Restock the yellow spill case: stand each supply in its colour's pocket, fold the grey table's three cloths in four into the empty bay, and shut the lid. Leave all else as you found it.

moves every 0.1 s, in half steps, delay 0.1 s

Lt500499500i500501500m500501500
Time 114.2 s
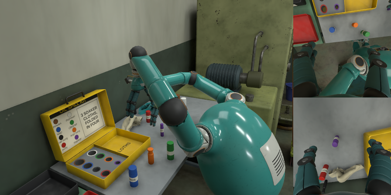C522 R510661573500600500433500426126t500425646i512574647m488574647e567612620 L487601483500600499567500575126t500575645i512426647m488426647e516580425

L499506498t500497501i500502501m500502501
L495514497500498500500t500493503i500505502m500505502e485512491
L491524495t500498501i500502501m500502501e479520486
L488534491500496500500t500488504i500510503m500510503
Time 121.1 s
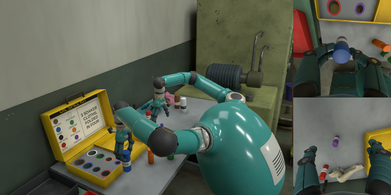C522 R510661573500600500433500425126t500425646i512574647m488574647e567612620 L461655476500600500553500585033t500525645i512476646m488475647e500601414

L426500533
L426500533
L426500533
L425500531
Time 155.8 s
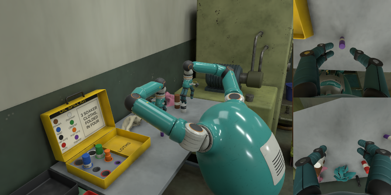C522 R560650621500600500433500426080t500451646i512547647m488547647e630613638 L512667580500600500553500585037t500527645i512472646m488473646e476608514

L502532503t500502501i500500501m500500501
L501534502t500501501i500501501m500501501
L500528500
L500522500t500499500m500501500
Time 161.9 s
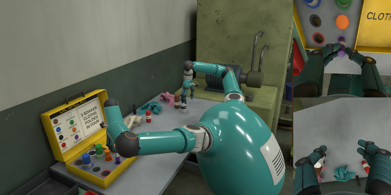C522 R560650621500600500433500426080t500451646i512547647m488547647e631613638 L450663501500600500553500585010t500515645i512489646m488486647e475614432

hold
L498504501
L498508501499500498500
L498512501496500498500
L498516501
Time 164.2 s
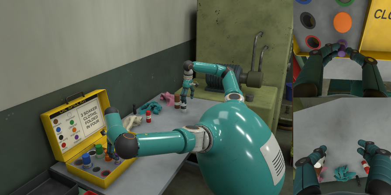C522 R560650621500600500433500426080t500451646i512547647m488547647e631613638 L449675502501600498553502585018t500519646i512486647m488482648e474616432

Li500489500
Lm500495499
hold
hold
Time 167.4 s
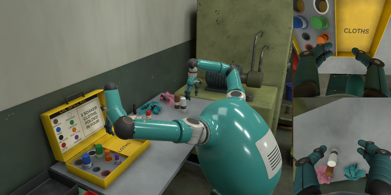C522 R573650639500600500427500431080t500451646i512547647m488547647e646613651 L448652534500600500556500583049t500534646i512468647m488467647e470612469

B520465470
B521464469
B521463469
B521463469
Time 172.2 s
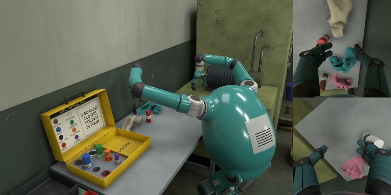C522 R591651678500600499414500449076t500453645i512546647m488546647e663611691 L473654641497600502424496565049t500534646i512468647m488467647e481610567

hold
hold
hold
R489500496 L498500507503486500500
R478500492500498500500i500499500m500499500 L496502514503470500500
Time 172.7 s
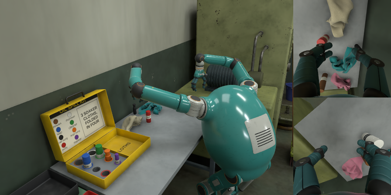C522 R590651678500600499414500449076t500453645i512546647m488546647e662611691 L473654642496600503421495561049t500534646i512468647m488467647e481610567

R473500491 L495504517502462499500
R473502491 L494506518502462499500
R471502490 L494504518503462500500
R474500490 L495504517503462500500
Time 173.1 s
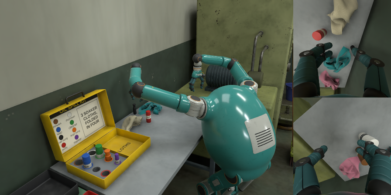C522 R584651676500600499414500449075t500453645i512545647m488545647e655611691 L471655646496600503407495536049t500534646i512468647m488467647e481610571

R474500490501498502500 L495506517503462500500
R473500491 L495506517503464500500
R473500491 L494504518503464500500
R474500490 L494504518503464500500
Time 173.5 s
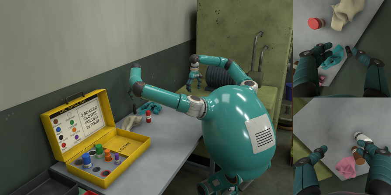C522 R579651674500600500415500448075t500453645i512545647m488545647e649611690 L470656649495600504401494511049t500534646i512468647m488467647e482611574

R474500490500498500500e474492493 L495506517503462500500e506494513
R474500490 L497506515503462500500
R475500491t500504500i500497500m500497500 L497502515503464500500
R473500491t500499500i500499500m500499500 L494504515503464500500
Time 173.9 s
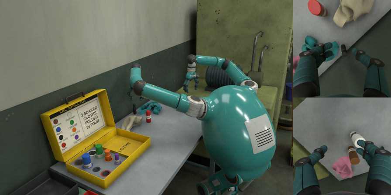C522 R573651671500600500415500447075t500453645i512545647m488545647e644610689 L469657653493600504402494483049t500534646i512468647m488467647e483610577

R473502491t500501500 L494508515503464500500
R474502490500498500500 L494508515504462499500t500499500i500501500m500501500
R474500490 L492510519503462498500
R473500491 L491514525503464498500
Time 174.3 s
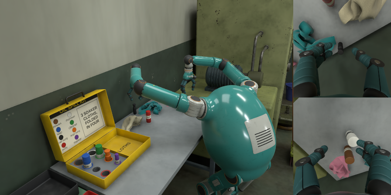C522 R568652669500600500416500446073t500455645i512544647m488544647e638610687 L468658656493600505411495455048t500533646i512468647m488468647e484611581

R473502491500498500500 L491518527503464500500
R475506491 L488518527503462500500m500501500
R478510492 L490520529504464499500
R479514493t500501500i500499500m500499500 L490520526504464499500
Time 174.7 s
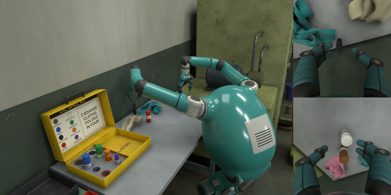C522 R562652667500600500416500446072t500455645i512544647m488544647e632611685 L465662662492600504427497432047t500533646i512468647m488468647e485613587

R483516495 L491518520504468499500
R492516496 L494514518503476500500
R497514500 L496510514503482500500
R500510500 L497508510503488500500
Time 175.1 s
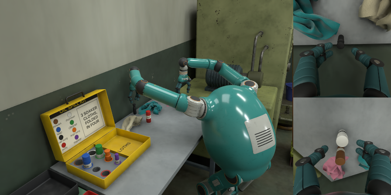C522 R559656666500600500416500446071t500455645i512543647m488543647e630612685 L464666667492600505443499417047t500533646i512468647m488469647e486614591

L497504502501494502500
hold
R500500500
hold
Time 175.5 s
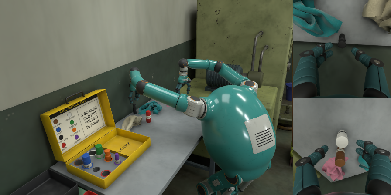C522 R559657666500600500416500446071t500455645i512543647m488543647e630613685 L463667667491599506447500415047t500533646i512468647m488469647e486614591

Rt500501500 Lt500499500i500501500
R500506500t500504500i500497500m500497500 L500504500
R500512503t500503500 L500510500
R500520503t500508500i500494500m500494500e501502502 L497516500m500501500
R500528503t500501500i500498500m500498500 L494518499t500499500i500501500
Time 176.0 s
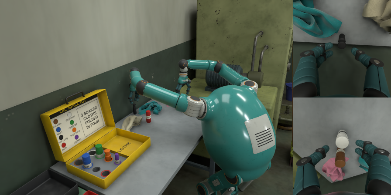C522 R559659667500600500416500446064t500460645i512540647m488540647e630613686 L463669667491599506447500415046t500532646i512469647m488469647e486615591

R500534503t500505500i500496500m500496500 L497522500
R500538503t500499500i500499500m500499500 L499528498
R500538500 L497528500t500499500i500501500m500501500
R500540500 L497526500
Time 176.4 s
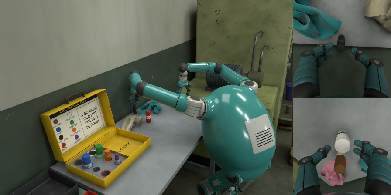C522 R559667667500600500416500446060t500461645i512538647m488538647e631617687 L462674667491599506447500415044t500531646i512470647m488470647e485617591

R500536500 L500522500
R500526500 L500518500t500499500i500501500
R500518500 L500514500m500501500
R500512500 L500510500
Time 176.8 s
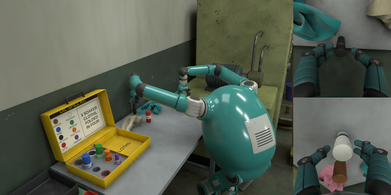C522 R559673667500600500416500446060t500461645i512538647m488538647e631621688 L462678667491599506447500415043t500530646i512471647m488470647e485619591

R500506500
R500502500
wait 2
Rt500505500i500495500m500495500 Lt500494500i500506500m500505500
hold
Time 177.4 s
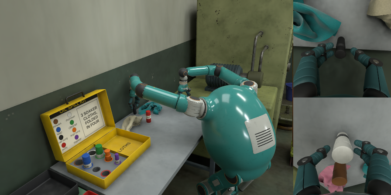C522 R559674667500600500416500446059t500462645i512537647m488537647e631621688 L462679667491599506447500415040t500529646i512472647m488472647e485619591

Rt500505500i500495500m500495500 Lt500494500i500506500m500505500
Rt500505500i500495500m500495500 Lt500494500i500506500m500505500
Rt500505500i500495500m500495500 Lt500494500i500506500m500505500
Rt500505500i500495500m500495500 Lt500494500i500506500m500505500
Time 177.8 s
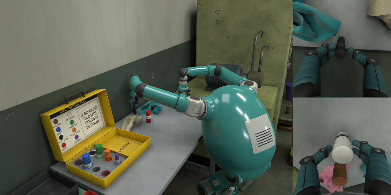C522 R559674667500600500416500446046t500468645i512531647m488531647e631621688 L462679667491599506447500415025t500521646i512480647m488478647e485619591

Rt500505500i500495500m500495500 Lt500494500i500506500m500505500
Rt500505500i500495500m500495500 Lt500494500i500506500m500505500
Rt500505500i500499500m500495500 Lt500494500i500506500m500505500
Rt500499500m500495500 Lt500499500i500501500m500505500
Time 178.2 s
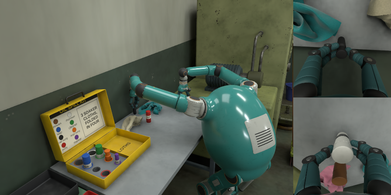C522 R559674667500600500416500446038t500472646i512528647m488526647e631621688 L462679667491599506447500415013t500514646i512484648m488484647e485619591

Rt500506499i500495499m500496499 Li500501499m500505500
Rt500512496i500490497m500492497 Lm500505500
Lm500505500
Ri500491498m500493498 Lm500505500
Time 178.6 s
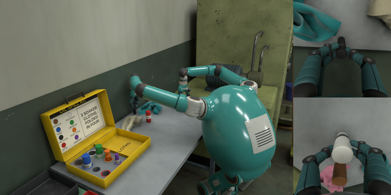C522 R559674667500600500416500446036t500473645i512527646m488525646e631621688 L462679667491599506447500415012t500515646i512485647m488489647e485619591

Lt500496498i500503499m500502499
Rm500492498 Lt500490496i500507497m500506497
Rt500511497i500490498 Lt500485494i500511496m500509495
R500500500 Lt500489496i500510497m500507497
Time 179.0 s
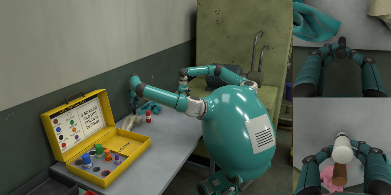C522 R559674667500600500416500446036t500473645i512527647m488525646e631621688 L462679667491599506447500415008t500513645i512485647m488491646e485619591

Rt500512497 Li500511496
Rm500491498
Ri500489498
Rt500513496i500489497
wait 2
Rt500514496i500489497m500490497
L500502500
Ri500488497
Rt500515495
Lt500490496i500513495
Lt500489495i500514494m500508497
R500498500 L499500498t500487494i500515493m500509496
R500490500 L500492497
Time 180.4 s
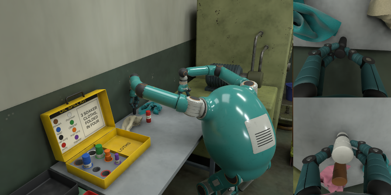C522 R559674667500600500416500446035t500474645i512527647m488525646e631622688 L462679667491599506447500415007t500512645i512485647m488491646e485619591

R500476500 L503478498t500490495i500514494m500507497
R500462500 L508460497t500492497i500511496m500504499
R500450500 L511448494
R500438500e500464490 L521444491e505468493
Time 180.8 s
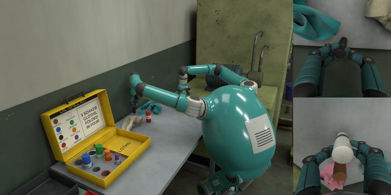C522 R559668667500600500416500446035t500474645i512527647m488525646e631618687 L463673666491599506447500415007t500512645i512485647m488491646e485616590

R500430500e497458487 L531444488499504498500
R502428499e497462487 L537458486499514498500
R503432500e494466487 L540474486500524500500
R508434507e506462488 L548482483500530500500
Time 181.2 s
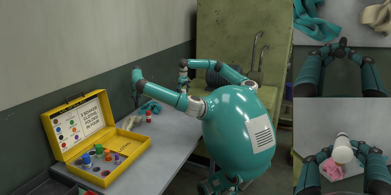C522 R559653667500600500416500446035t500474645i512527647m488525646e630609684 L470662664491599506441500419007t500512645i512485647m488491646e485611586

R517442515500504500500e521452488 L555482479500530500500
R534460527500512500500e536460497 L561478480500528500500
R548482538500518500500 L562480479499528498500
R555492543500520500500 L561480480499530498500
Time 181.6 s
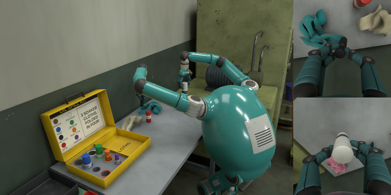C522 R564643672500600500413500451035t500474645i512527647m488525646e638602684 L483658659493599508424500435007t500512645i512485647m488491646e484608580

R556498545500520500500 L561482480499530498500
R555500543500520500500 L561482480500528500500
R552500543499520498500 L561482480500528500500
R553498545499520498500 L559482478499530498500
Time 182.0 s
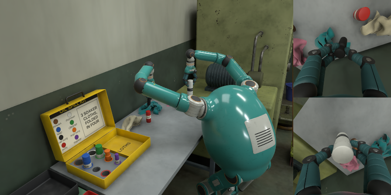C522 R578642683500600500406500467035t500474645i512527647m488525646e650604688 L498653654495599510410500456007t500512645i512485647m488491646e484607577

R556500545502520499500e555500505 L559480478499530498500
R555500543502520499500e552498502 L561480480500528500500
R553498542500518500500e550502502 L561480480500528500500i500512495
R547500537500516500500e544504501 L550484483499526498500
